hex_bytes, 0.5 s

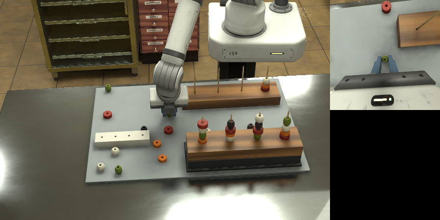R -26 999 1144, -1 93 38, 100 0 4, 19. Camera 1930, -3 65 76, 100 4 0

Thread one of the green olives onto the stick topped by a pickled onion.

942B2E641800800800D69
